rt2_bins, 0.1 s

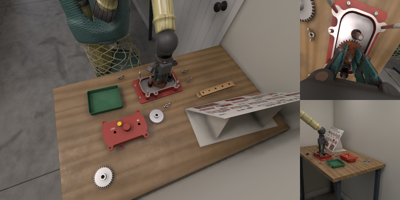R 428 -682 64, 0 0 -100, -39 92 0, 23. Base. Camera 370 -1129 672, 1 47 -88, 100 4 4

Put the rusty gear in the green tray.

0 128 128 131 128 128 128 253 128 128 128
